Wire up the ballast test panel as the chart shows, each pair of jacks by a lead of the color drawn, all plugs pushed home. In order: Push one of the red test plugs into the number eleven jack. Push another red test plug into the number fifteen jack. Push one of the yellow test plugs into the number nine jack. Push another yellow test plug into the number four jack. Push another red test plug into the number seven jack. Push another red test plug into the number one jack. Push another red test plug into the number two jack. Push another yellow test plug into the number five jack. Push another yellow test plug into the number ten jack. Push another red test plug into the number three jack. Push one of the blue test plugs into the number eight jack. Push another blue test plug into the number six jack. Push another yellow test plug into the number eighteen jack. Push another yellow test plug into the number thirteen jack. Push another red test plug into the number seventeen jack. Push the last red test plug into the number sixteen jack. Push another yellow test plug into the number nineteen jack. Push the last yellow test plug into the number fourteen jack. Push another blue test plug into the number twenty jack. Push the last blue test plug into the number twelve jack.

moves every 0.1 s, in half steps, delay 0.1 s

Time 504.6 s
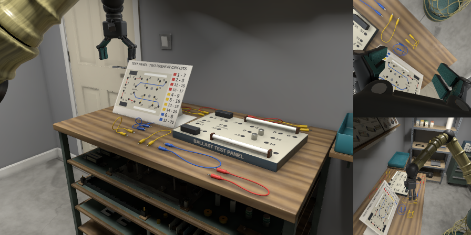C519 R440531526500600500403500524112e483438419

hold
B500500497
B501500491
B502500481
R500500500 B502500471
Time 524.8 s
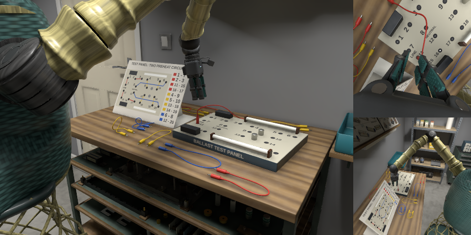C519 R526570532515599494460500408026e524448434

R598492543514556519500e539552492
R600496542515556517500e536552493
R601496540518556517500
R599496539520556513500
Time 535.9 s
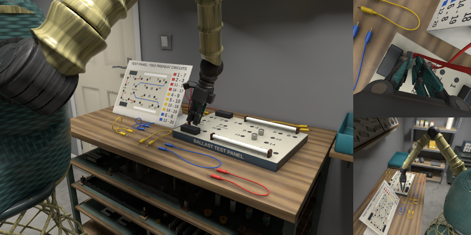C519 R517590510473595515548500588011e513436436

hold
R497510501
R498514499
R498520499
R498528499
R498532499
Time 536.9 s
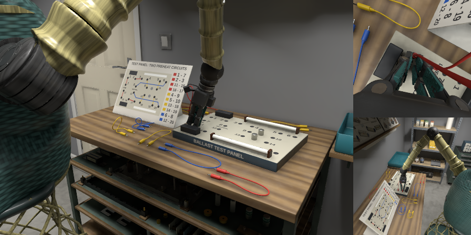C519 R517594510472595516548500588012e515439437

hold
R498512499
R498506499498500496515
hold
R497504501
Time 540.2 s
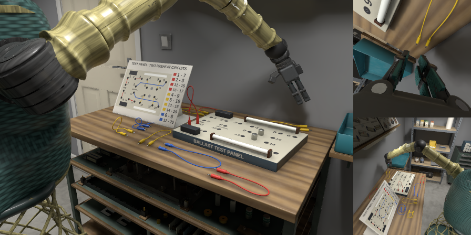C519 R631573517551584484529501596026e511466471

R523546505498496484500
R505534503
R496518502
hold
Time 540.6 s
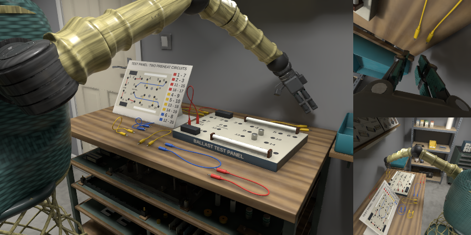C519 R637582518559579483527500596026e512477476

hold
R500500500
hold
hold
hold
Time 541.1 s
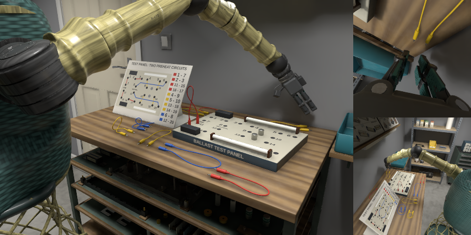C519 R637583518560578484527500596026e512477476

R497514498
R495532497
R492548497500502500500
R492554497
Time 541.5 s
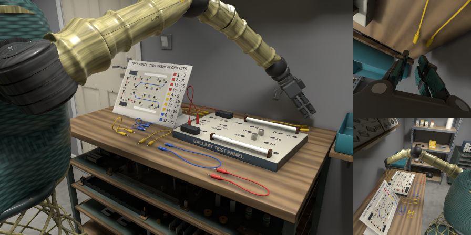C519 R636588518560578483527500596026e512479477

R492552497
R494546498499500502500
R496536499
R500528500
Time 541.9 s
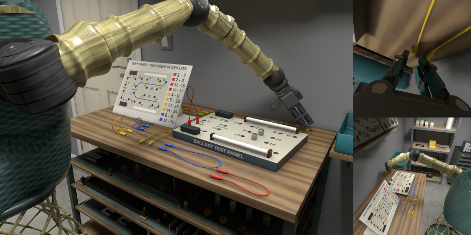C519 R635599517559579483528500596026e512486480

R500520500
R500510500
R499502502
hold
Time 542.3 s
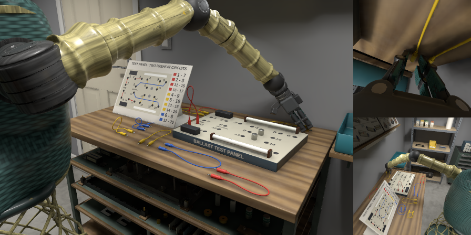C519 R635602517559579483528500596026e513489480

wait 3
R497500501
R497496501500500500490
R497496501500500500474
hold
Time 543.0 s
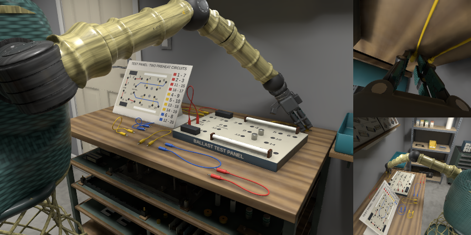C519 R635602517559579483528500596022e512489480

hold
R500496500
R500482500
R499462497502502501500
R495436489503514509500
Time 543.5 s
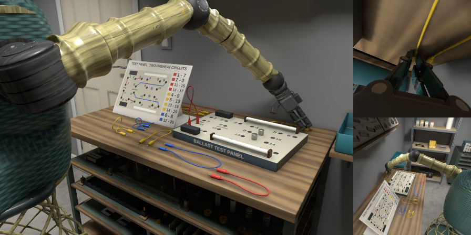C519 R635601517559579483528500596011e512488480

R490420479507530519500
R486414470514546530500e541452434
R484416463521558538500
R481416459526562536500
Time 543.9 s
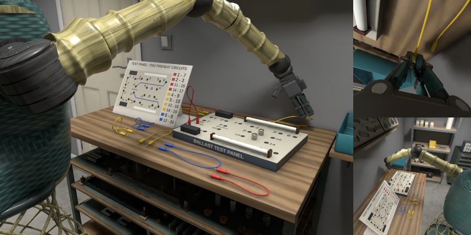C519 R633585513545586477547499588011e516478472

R476418456530562534500
R468422450534562532500
R461430443538564530500
R451444432540564524500
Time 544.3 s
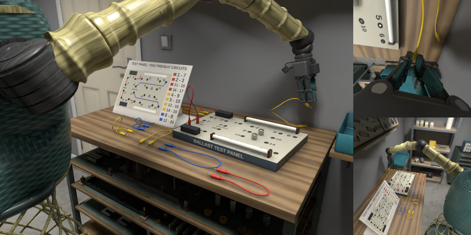C519 R628568504513598485582499558011e524467456

R442462424541562517500
R435482421544562512500
R426496423545562508500e481402358
R414506438544562502500e471410362
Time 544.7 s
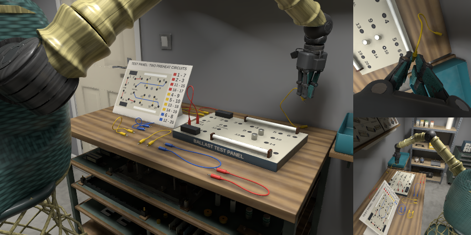C519 R616559489499599514599499514011e523444431

R404508461544562498500e464422373
R401512490542560491500e465440400
R405518509537556488500
R416530522532550485500
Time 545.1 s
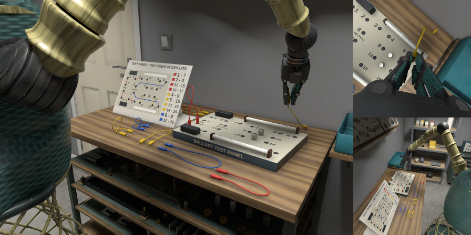C519 R597561480515589543595499468011e516428405

R429542528527546484500
R434550531524540485500e557552442
R431558539518528488500e560562477
R431564543510516492500e558564510
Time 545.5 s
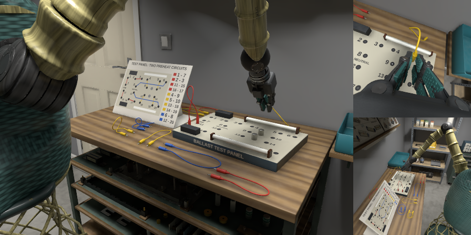C519 R580570485541576550577500436011e521431390

R446568534505506496500e551562521
R465564520
R483548508
R493530503
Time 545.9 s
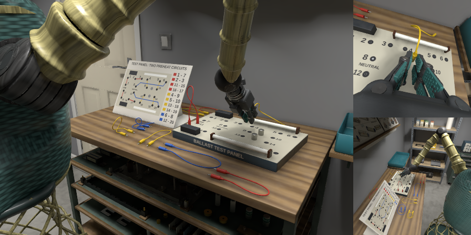C519 R569584492548572550572500431011e532444394

R496514502
hold
hold
hold
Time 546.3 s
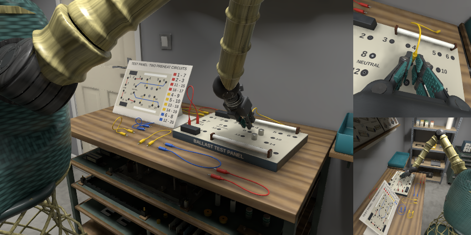C519 R568588493548572550572500431011e535448394

hold
hold
hold
hold
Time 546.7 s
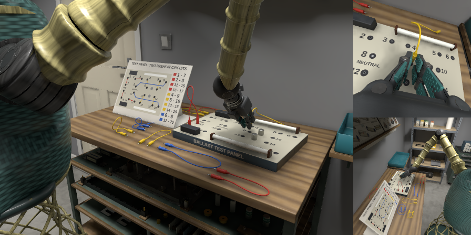C519 R568588493548572550572500431011e535448394

R500500500
hold
hold
hold
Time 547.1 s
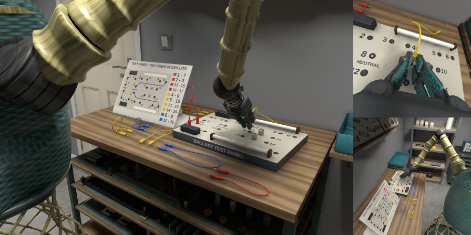C519 R568588493548572550572500431011e535448394

hold
hold
hold
hold
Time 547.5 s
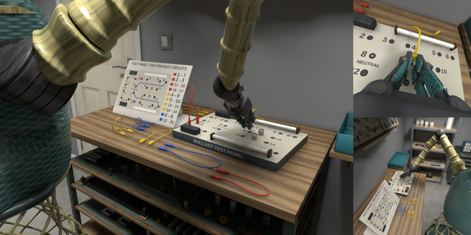C519 R568588493548572550572500431011e535448394

R499504502
R500508500501500498500
R500510500502500497500
R500510500
R500512500
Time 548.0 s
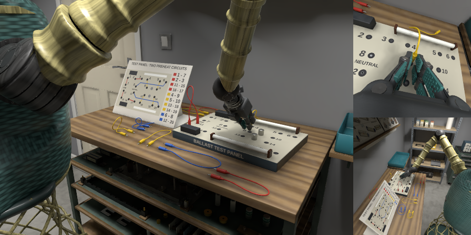C519 R568590493549571551572500431011e537450394

R499510502
R497508501
R498506499
R500508500
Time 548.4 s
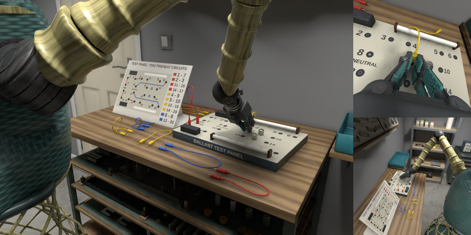C519 R568592493549571551572500431011e538453394

hold
hold
R498504499492500509500
R495502497481500518500
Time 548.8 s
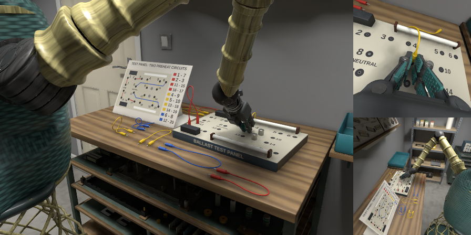C519 R568592493549570551572500431011e539454393

R495500497476500522500
R494498498475500520500
R495498497478500519500
R499498497481500518500
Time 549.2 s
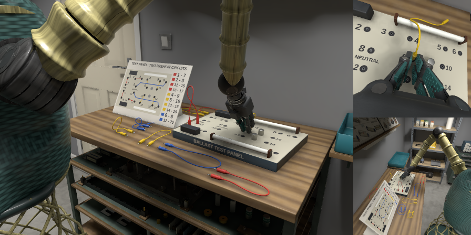C519 R567592492538583540573500431011e526440412

R498496499482502517500
R499496502480502516500
R499496502
R499498502494500501500
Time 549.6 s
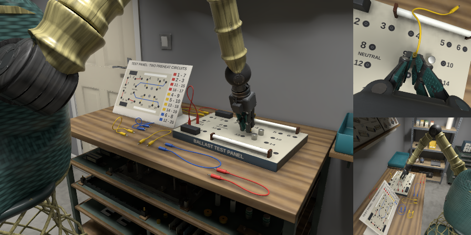C519 R567591492525593528573501431011e506432439

hold
hold
hold
R500502500
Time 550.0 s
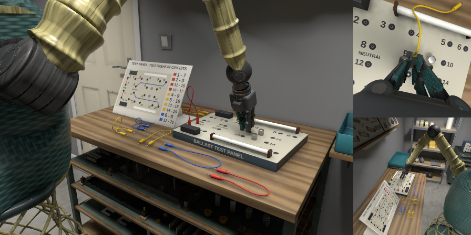C519 R567591492525593526573500431011e503432443

R500506500
R500512500
R500518500
R500524500
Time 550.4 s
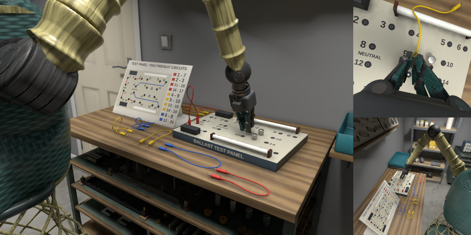C519 R567591492526593526573499431011e504432442

R500528500
hold
hold
R500508500
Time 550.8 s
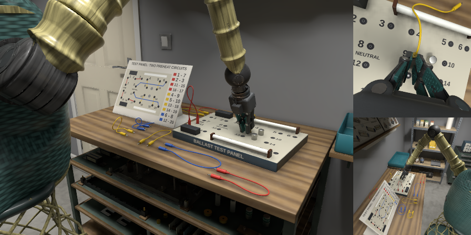C519 R567593492527592527573499431011e507434440

R498502499497500505515
R498500499
hold
hold
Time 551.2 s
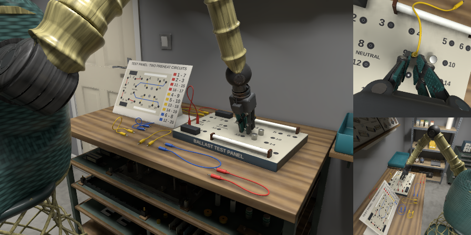C519 R567593492525593526573500431026e506433442

R499496502
R495480497
R492458490500498500500
R494430484495484504500
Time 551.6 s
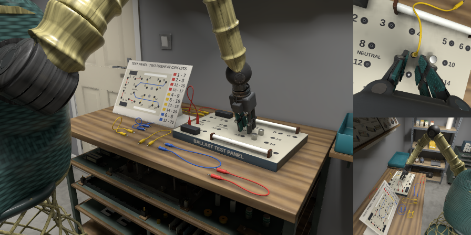C519 R567591491524593526573500431026e503432443

R504412483490464508500e441456502
R529420495485446509500e467478507
R556442506479436510500e501510517
R576468516475432510500e527536528
